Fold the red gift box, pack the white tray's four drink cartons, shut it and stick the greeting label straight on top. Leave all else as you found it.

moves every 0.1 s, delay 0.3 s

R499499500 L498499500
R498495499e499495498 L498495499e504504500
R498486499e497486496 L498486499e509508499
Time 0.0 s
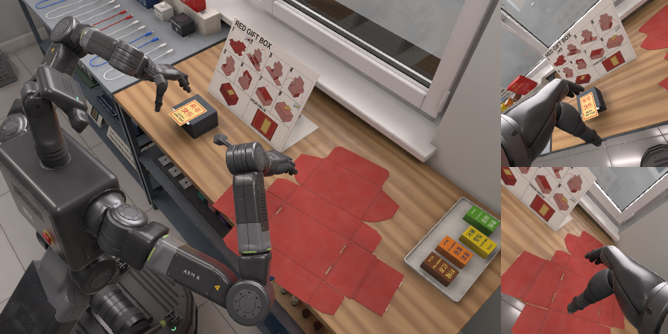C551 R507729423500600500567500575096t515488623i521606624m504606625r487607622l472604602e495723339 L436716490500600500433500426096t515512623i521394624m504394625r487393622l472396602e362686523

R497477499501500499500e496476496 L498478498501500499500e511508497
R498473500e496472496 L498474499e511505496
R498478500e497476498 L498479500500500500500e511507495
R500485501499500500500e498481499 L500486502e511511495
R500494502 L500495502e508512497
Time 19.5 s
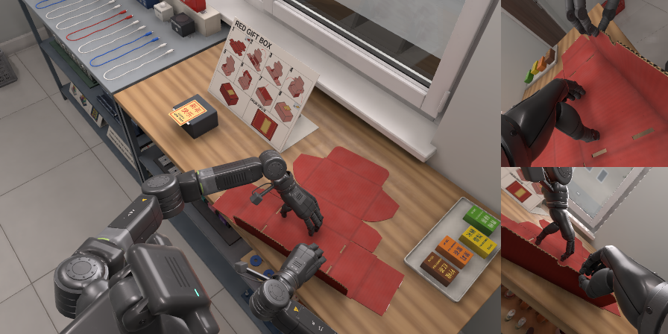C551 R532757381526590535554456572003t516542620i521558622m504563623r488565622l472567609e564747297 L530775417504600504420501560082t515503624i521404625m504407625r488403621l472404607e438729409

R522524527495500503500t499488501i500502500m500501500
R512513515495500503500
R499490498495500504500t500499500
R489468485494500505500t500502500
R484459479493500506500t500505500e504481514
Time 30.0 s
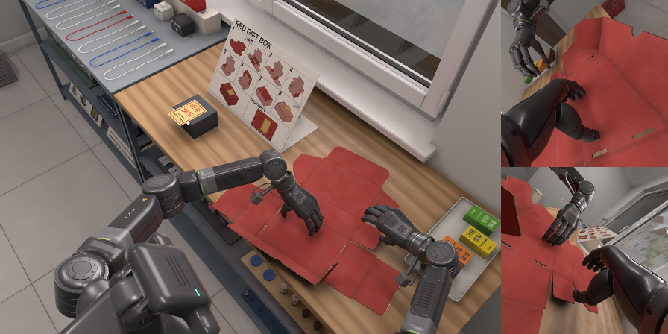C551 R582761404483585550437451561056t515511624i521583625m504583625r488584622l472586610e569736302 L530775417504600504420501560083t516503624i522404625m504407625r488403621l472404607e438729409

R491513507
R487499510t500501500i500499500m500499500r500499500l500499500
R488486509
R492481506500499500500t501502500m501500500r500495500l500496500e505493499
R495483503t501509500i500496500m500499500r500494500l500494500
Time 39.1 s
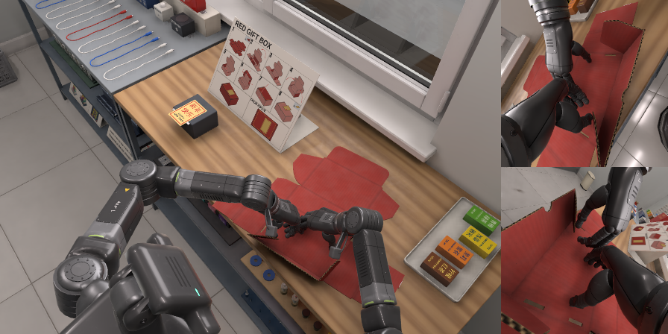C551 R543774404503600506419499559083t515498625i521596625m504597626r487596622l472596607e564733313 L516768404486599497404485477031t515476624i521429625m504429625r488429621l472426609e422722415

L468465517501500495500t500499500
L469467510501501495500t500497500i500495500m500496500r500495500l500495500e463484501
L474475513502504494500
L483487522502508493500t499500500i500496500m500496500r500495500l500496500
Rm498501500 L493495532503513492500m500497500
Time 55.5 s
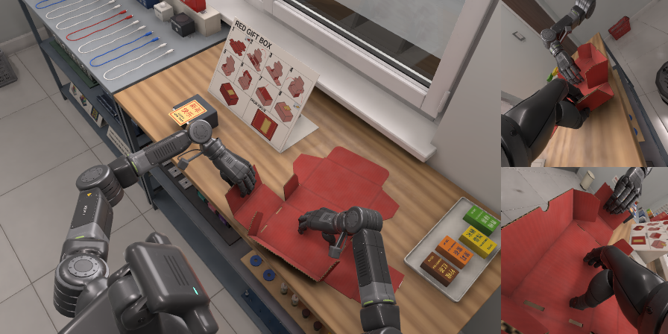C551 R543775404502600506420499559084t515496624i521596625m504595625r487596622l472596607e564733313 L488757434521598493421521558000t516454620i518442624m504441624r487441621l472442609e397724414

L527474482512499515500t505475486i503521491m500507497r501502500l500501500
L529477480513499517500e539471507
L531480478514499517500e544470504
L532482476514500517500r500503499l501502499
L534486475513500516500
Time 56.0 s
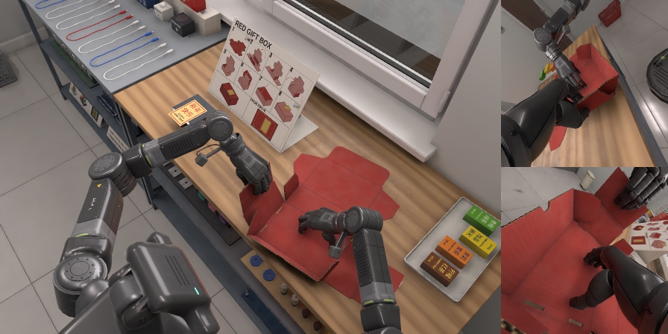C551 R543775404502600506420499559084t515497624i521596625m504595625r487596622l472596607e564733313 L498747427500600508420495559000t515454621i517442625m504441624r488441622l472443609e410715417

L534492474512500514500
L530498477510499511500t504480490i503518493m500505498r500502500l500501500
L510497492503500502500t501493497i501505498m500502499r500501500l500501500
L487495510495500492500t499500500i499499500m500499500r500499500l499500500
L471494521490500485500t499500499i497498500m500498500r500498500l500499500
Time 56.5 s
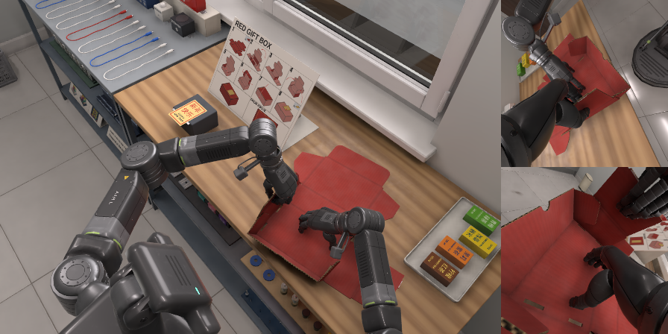C551 R543774404501600507420496559084t515497624i521596625m504595625r487596622l472596607e564734313 L512744417474593527425464555000t515455621i518442625m504441624r488441622l472442609e433705416

L469497522489499485500t500498499i499500500m500499500r500499500l500500499e451513508
L475500518490500487500t500499499i499500500r500499500l500499500
L481502515491500489500t500502500i499497500m500497500r500497500l500497500
L484503512492500491500t500510501i501494500m500495501r500495500l500492500
L485504511493500492500t500511502i501496500m500497501r500497500
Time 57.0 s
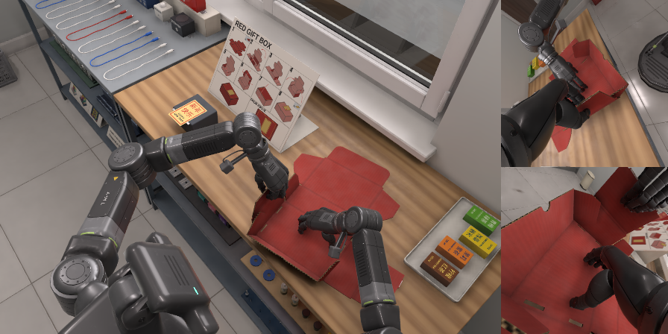C551 R542775404503600506420499559084t514496624i521596625m504595625r487596622l472596607e564733313 L503743424492598515420484558002t515457621i517440625m504440624r487440622l472442609e418709418

L487504510494500493500t500512502i501494500m500495501r500495500l500492500
R502512497499500500500t501506501i500498500m500498500r500498499l500499500 L487503510495500493500i503498500m500498500r500497500
R501506497501500502500t501510502i500496501m500497501 L486499511495500493500t500507501i503496500m500495500r500495500l500494500
R501499498504500505500t501517501i500492501m500495500r500496500l500498501 L485493512495500493500t500504501i502498500m500498500r500498500l500497500
R500493499506500508500t502529500i500486501m500492500 L484481512495500494500t500506500i501495500m500495500r500495500l500495500
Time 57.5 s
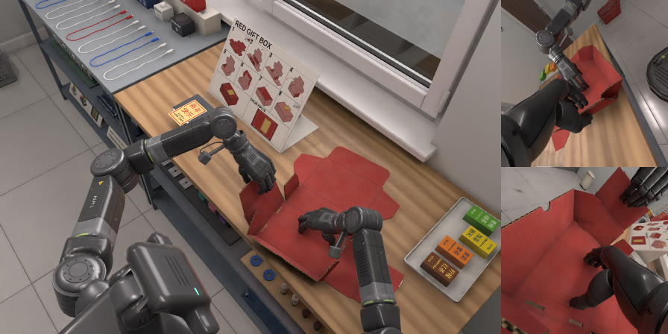C551 R543775404503600506420499559084t515496624i521596625m504595625r487595622l472595607e564733313 L496744428506600504419502559022t515471624i518433625m504434625r487433622l472431609e407715417

R498488501507500509500t502542496i499482500m500490499r500496500l500499500 L485471510496500495500t500503500i501498500m500498500r500498500l500498500
R496486502507500508500t503537493i500482498m500488499r500496500l500498501 L491474508499500496500t500506500i500494500m500494500r500494499l500495500
R496484502507500507500t499486500i500503499m500498500r500494500l500496501 L497487505501500498500t500503500i500498500m500497500r500497499l500498500
R497486502506500507500m500502501 L502497504503500500500t500507500i500494500m500494500r500494500l500494500
R498488502506500507500t498482503i500503500m500496501r500490500l500490500e500501497 L504500504503499500500t500503500i500498500m500498500r500498500l500498500
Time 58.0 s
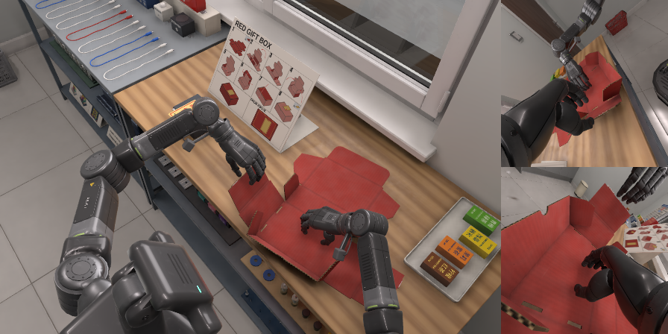C551 R542772405494599512420488559036t516530623i520578626m504585624r488590622l473591608e564735311 L491737434515599498420513559033t515477624i521429625m504429625r487429622l472426609e402715417

R497490502505500506500t500493500i500501500m500499500r500496500l499499500 L505499505504499499500t501506500i500494500m500494500r500494500l500494500
R496492502505500506500t500501500i500498500m500498500r500499500l500500499 L505499505504499499500t501502500i500498500m500498500r500498500l500498500
R494493503505500506500i500499500m500499500r500499500l500499500 L505500505504500499500t500507500i500493500m500494500r500493500l501496500
R495493503505500505500t500503500i500497500m500497500r500497500l500497500 L505500505503500499500t500502500i500498500m500498500r500498500l500498500
R495494504504500504500t500503500i500498500m500499500r500495500l500495500 L506499506503500498500t500507500i500493500m500493500r500493500l500493500
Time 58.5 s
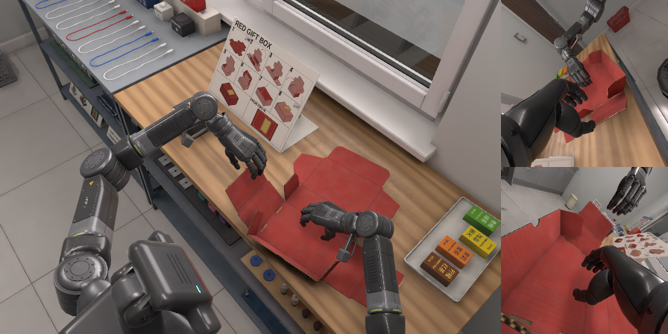C551 R540766407484596521422475557052t515514624i521580625m504581625r488581622l472584609e565736309 L492735437517599502420512559047t515484624i521422625m504422625r487421621l472419609e402713417

R494495503504500504500t501513499i500494500m500497500r500494500l500494500 L506499506504499498500t500502500i500498500m500498500r500498500l499497500
R493496503503500504500t500504500i500496500m500496500r500496500l500496500 L507500506504499498500t500507500i500493500m500493500r500494500l500496500
R494496503503500504500t500503500i500495500m500495500r500495500l500495500 L508501504504499499500t500502500i500499500m500498500r500499500l500499500
R494496504503500503500t499500500i500496500m500495500r500496500l500496500 L511502504503500499500t500507500i500494500m500494500r500494500l500495499
R494497504503501503500t499503500i500495500m500495500r500495500l500495500 L513503503504500498500t500502500i500498500m500498500r500498500l500498499
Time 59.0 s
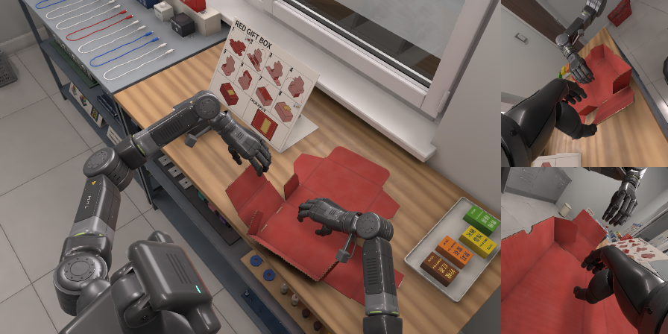C551 R537763409476593528425464555038t516522624i521575625m504577625r488575622l472578609e563739309 L495736441519598509420511559061t515491624i521415625m504415625r487414622l472412609e404713417

R493497504i500496500m500495500r500496500l500496500 L515505502504500498500t500507500i500493500m500493500r500493500l500494498
R493497504502500502500t500503500i500495500m500495500r500495500l500495500 L515506501504499498500t500502500i500498500m500498500r500498500l500498499e507501500
R493497504t500503500i500496500m500495500r500496500l500496500 L517507501503499498500t500507500i500493500m500493500r500493500l500494498e510500500
R493498504501500501500t500503500i500495500m500495500r500495500l500495500 L518507501503500497500t500503500i500498500m501498500r500497500l500498499
R492499504t500503500i500496500m500495500r500496500l500496500 L519508501504500497500t500507500i500494500m501493500r500493500l500494497
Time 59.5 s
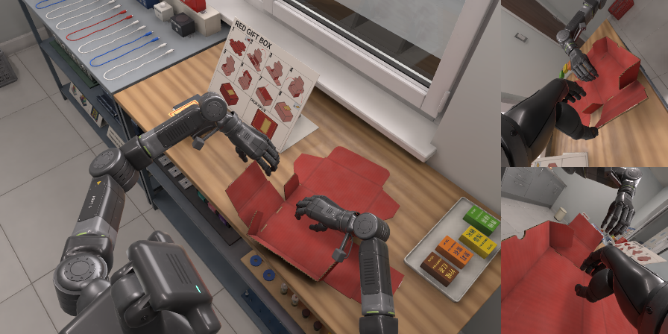C551 R534762411472591531427459554029t515524624i521568625m504569625r488568622l472571609e562741310 L501738443521597514420509559076t515499624i521408625m503407625r487407622l472406607e408714417

R491501504t500504500i500495500m500495500r500495500l500495500 L519508501504500498500i500496500
R489504504t500504500i500495500m500495500r500495500l500495500 L513505500503500499500m500496500l500497499
R488507504t500504500i500495500m500495500r500495500l500495500 Ll500500501
R486510504t500504500i500495500m500495500r500495500l500495500 Ll500500501
R486513505t500504500i500495500m500495500r500495500l501495500
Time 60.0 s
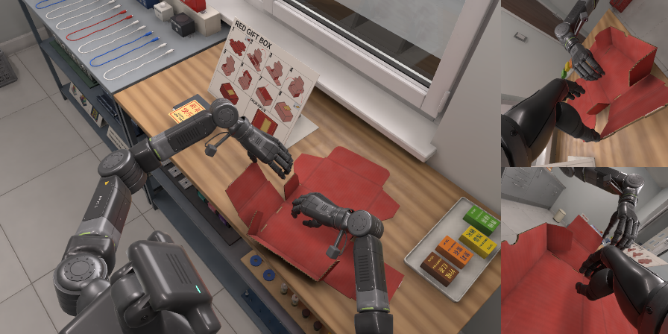C551 R530763414471590532427458554017t515529624i521561625m504561625r488561622l472563609e560741312 L509742444525595519420509559091t515507624i521400625m504400625r487400622l472400604e414715417

R486517505t500504500i500495500m500495500r500494500l501494500
R487521504t500504500i500494500m500495500r500495500l500495500
R491522502t500504500m500495500l500496500 Ll500501501
R496520500t500504500m500497500
R499517499t500504500 L500499498l499500500
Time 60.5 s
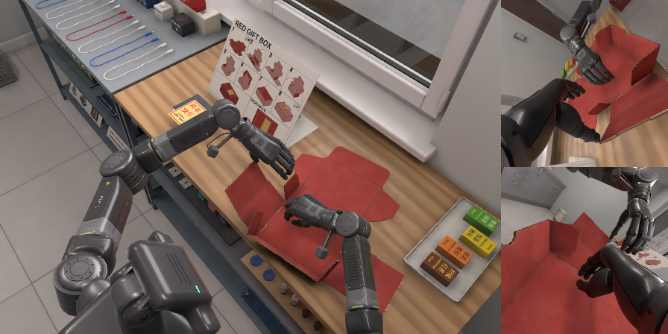C551 R523770417471590532427458554003t515535624i521553626m504553625r488553622l472555609e556745314 L509742444525595520420509559091t515507624i521400625m504400625r487400622l472400605e414715417

R500518498t500503501 Ll500499500
R499518499t500501501
Rt500497501i500495498m500498499
R498515500t501504498i499488496m500495498
Rt503515492i498482492m500491495
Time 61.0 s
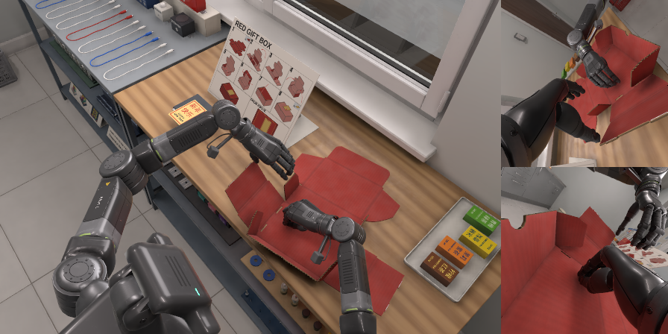C551 R523775417471590533428457554000t515547622i521555627m504552626r488551622l472553609e553747314 L510741443525595520420509559091t515507624i521400625m504400625r487400622l472401605e414715417

Rt504525485i498477489m501489494
Rt505525485i499477489
Rt506525486i501476489
L499498501
hold
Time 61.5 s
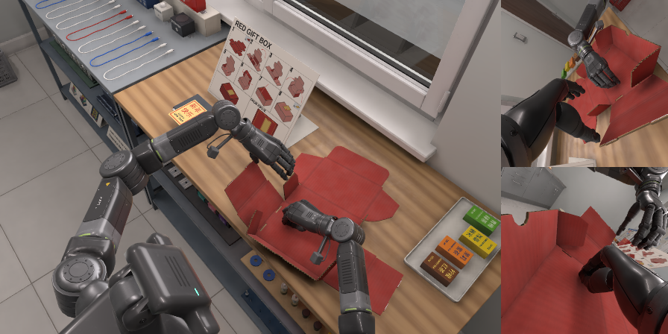C551 R522775417471589534427456553000t514549621i520554626m504550624r488551622l472553609e553747314 L509742444525595520420509559091t515507624i521400625m504400625r487400622l472400605e414715417

hold
L499499500
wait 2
L500499499m500501500
Lt500501500i498498500m500514499r500508500l500501501
Lt500503499i496496499m500542484r501535493l502520505
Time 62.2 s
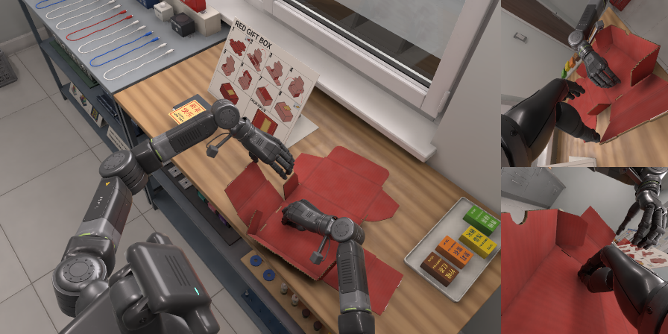C551 R523775417471589534428456553000t515549621i521554626m505550624r488551622l472553609e553747314 L509742444525595520420509559091t515507624i521400625m504400625r487400622l472400605e414715417

Lt500505499i495495499m501552461r502555471l505549496
Lm502537455r502546452l507558470
Li498498499m502514467r502523455l504536453
Ri498478489 Lm501501487r501505474l501512462
Rt504523485i499478490 Lm500501495l500500484
Rm500492497 Ll500499495
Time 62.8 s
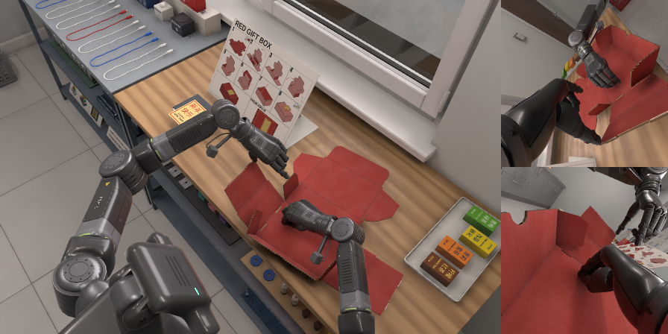C551 R523775417471589534428456553000t515549621i521554626m505550624r488551622l472553609e553747314 L509742444525595520420509559072t515511623i516395624m505454589r489455593l477450599e414715417

Lr500500499l500499497
Ll501500498
Rm501492497 Ll501500499
Rt505524486
Ri500477490
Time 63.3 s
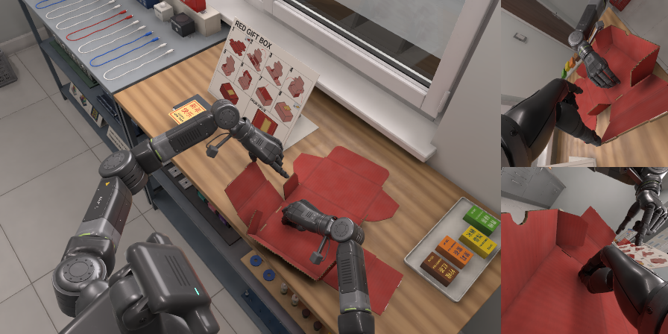C551 R522775417471589534427456553000t514549620i519554626m504549623r488551622l472553609e553747314 L509742444525595520420509559070t515512623i515397625m506457574r490460567l478461560e414715417

Ri500477489
hold
Ri498477489
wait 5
Rt504520489i498480491m500493497
Rt502513494i499485494m500495499
Rt501504497i500490496m500498500
Rt500496501i500495499m500500502
Rt501509495i497487495m500497499
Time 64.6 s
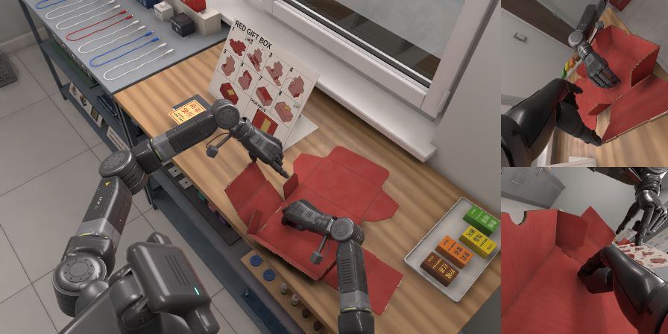C551 R522775417470589534428456553000t515549620i521553626m504549623r488551622l472553609e553747314 L509742444525595520420509559070t515512623i515397625m506457574r490460566l479461560e414715417

Rt503522488i497481491m501494497
Rt504525486i497479490m501493497
hold
hold
Rt506524487i500477489m502492497 L507503502t501498501i499500500
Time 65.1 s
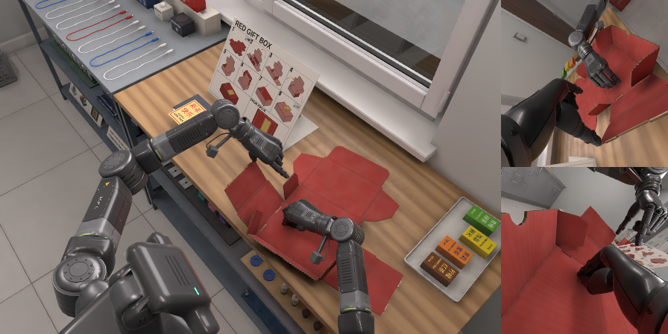C551 R522775417471589534428456553000t513548620i519553626m503549623r488551622l472553609e553747314 L509742444525595520420509559070t515512623i515397625m506457574r490460566l479461560e414715417

L515507503t500495502i499503501
L520510504t500492502i500504501r500500499
Ri499477489 L519510504t500499500i500502500
L518510504t500498500i500502500
Rt504516491i499482492m501494498 L517509504t500491501i500509502m500500499r500500499l500500499
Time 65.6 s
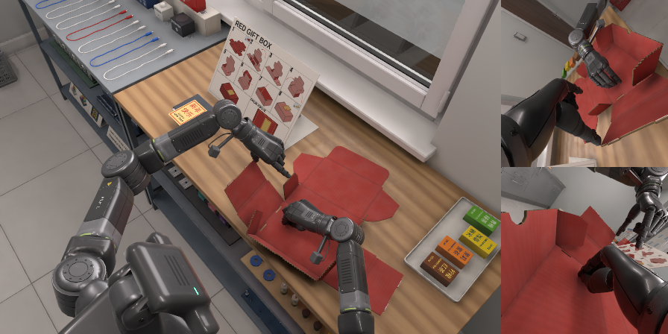C551 R522775418471589534428456553000t514550620i520553626m504549623r488551622l472553609e553747314 L511743445525595520420509559068t515510624i515397625m506457574r490460566l479461560e416715417

Rt502508495i500487495m500496499 L516509503t500498500i500503500m500499500r500500501l500499500
Rt501500499i501492498m500498501 L514509503t500497500i500503500r500500501l500500501
Rt500492501i501496499m499500501 L512509503t500499499i500500499m500500501l500500501
Ri500497499m500501502 L511509504t500497500i500503500
Rt500499500i499494498m500500501 L510509503t500497500i500503500
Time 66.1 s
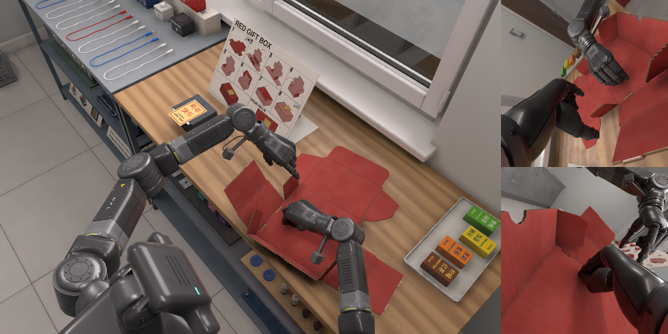C551 R523775418471589534428456553000t514549620i521554626m504550624r488551622l472553609e553747314 L520748447525595520420509559054t515501625i515406627m506457574r490460566l479461559e426716416

Rt502513494i498486494m501496499 L508509503t500496500i500503500
Rt504525487i497479490m501493497 L506509503i500503500
Rt504525487 L504509504t500496500i500503500
Rm501493497 L504509503t500496500i500503500
Ri499478490 L503509503i500503500
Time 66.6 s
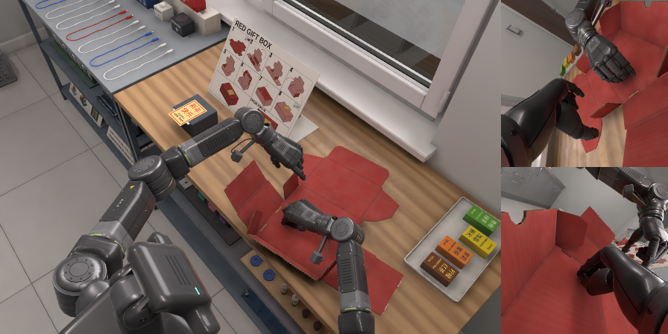C551 R522775418470589534428456553000t515547620i523553626m504549624r488551622l472553609e553747314 L525752449525595520420509559050t515498625i515409626m506457575r490460567l478461560e432717414

L502510503t500497500i500503500
Ri499477489m501491496 L502510503t500497500i500506500
Rt505522488 L502510503t500497500i500503500
Rt504515492i499482492m501493498 L502509502t500494500i500505500
Rt502507496i499487495m501496499 L502508502t500492500i500504500
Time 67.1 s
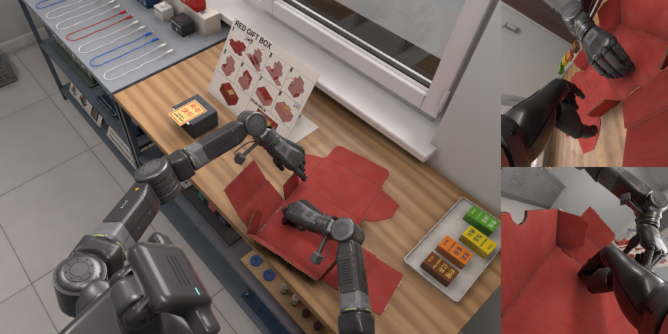C551 R522775417470589534428456553000t514551619i520554626m504550624r488551622l472553609e553747314 L527757450525595520420509559043t515493625i515414626m506457575r490460567l478461560e436718413

Rt501499499i500492497m500498500 L502506501t500495500i500504500
Rt500491502i501496499m500500501 L501504501i500505500
L500502500t500497500i500505500
Rt499493502i500497500 Lt500497500i500505500
Rt499500500i499494498m500499501 Lt500496500
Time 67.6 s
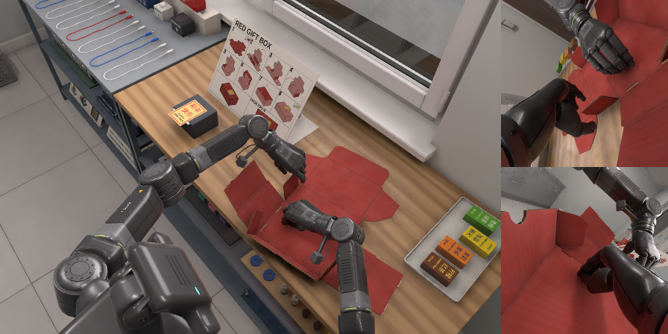C551 R522775418470589534428456553000t515550620i522554626m504549624r488551622l472553609e553747314 L528762452525595520420509559031t515485625i515421626m506457575r490460567l478461560e438720412

Rt502513495i498486495m500496499 Lt500496500i500504500
Rt504524487i497480490m501492497 L500500500500501500500t500498500
Rt504525487 Lt501491498i501511498m500500498r500500498l500500498
Ri497480490 Lt500498500i500501500m500500499r500500499l500500499
hold
